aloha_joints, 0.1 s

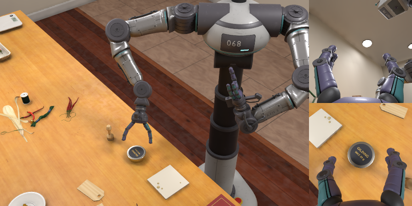R joints 77 79 59 114 5 37 -1, 341 -323 69, 69 -5 -72, -1 -100 7, 82, tips 0 -47 96, 8 47 97, -8 46 97. L joints 70 13 70 78 -116 97 106, 312 -27 328, -7 -36 93, -100 4 -6, 76, tips 0 44 96, 8 -43 97, -8 -43 97. Torso joints 483. Camera 1211 -114 994, -75 -12 -65, -13 99 -4
[1.220, 0.222, 1.224, 1.361, -2.027, 1.700, 1.847, 0.91, 0.000, 0.044, 0.096, 0.008, -0.043, 0.097, -0.008, -0.043, 0.097, 1.342, 1.373, 1.035, 1.990, 0.090, 0.640, -0.018, 0.99, 0.000, -0.047, 0.096, 0.008, 0.047, 0.097, -0.008, 0.046, 0.097, 0.483]

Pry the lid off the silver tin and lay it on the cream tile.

[1.220, 0.222, 1.224, 1.360, -2.027, 1.700, 1.848, 0.91, 0.000, 0.044, 0.096, 0.008, -0.043, 0.097, -0.008, -0.043, 0.097, 1.319, 1.336, 1.037, 1.944, 0.062, 0.625, 0.023, 0.89, 0.000, -0.043, 0.096, 0.008, 0.043, 0.097, -0.008, 0.042, 0.097, 0.483]
